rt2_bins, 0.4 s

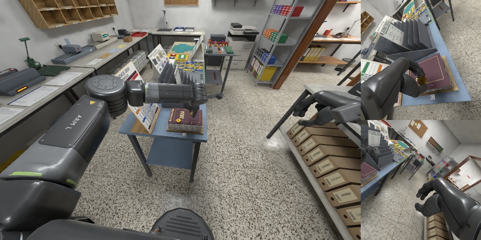R 389 -324 341, 34 -1 -94, 94 -2 34, 14, tips 15 32 124, 23 61 125, 6 62 126, -10 40 66, -22 39 59. L 585 11 141, 0 0 -100, -96 -28 0, 20, tips 16 -29 124, 24 -64 125, 7 -64 125, -10 -43 56, -22 -42 51. Base. Head 8 45. Camera 73 8 600, 70 10 -71, 14 -99 0

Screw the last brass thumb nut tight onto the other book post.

0 128 128 128 128 128 128 216 128 128 128 128 128 128 128 128 128 128 128 128 128 128 128 128 128 117 128 128 128 240 128 128 128 128 128 128 128 128 128 128 128 128 128 128 128 128 128 128 128 128
